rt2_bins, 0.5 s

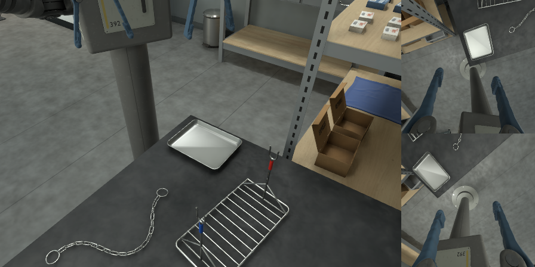R 322 -122 375, 0 0 -100, -2 -100 0, 124. L 380 168 365, 0 0 -100, 0 -100 0, 124. Camera 1127 -221 704, -68 32 -66, 44 90 -1

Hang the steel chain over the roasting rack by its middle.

0 194 112 90 131 128 68 165 128 128 128 128 128 128 0
